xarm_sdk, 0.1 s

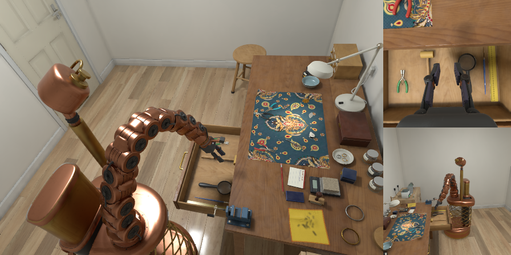R 398 449 175, 53 0 -85, 0 -100 0, 32. Camera 587 -269 1256, -27 61 -74, 96 25 -15
arm.set_servo_cartesian([397.8, 449.3, 175.3, -179.9, -32.0, -0.1])
arm.set_gripper_position(285)

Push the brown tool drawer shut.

arm.set_servo_cartesian([330.8, 459.9, 166.1, -180.0, -27.5, -0.1])
arm.set_gripper_position(238)
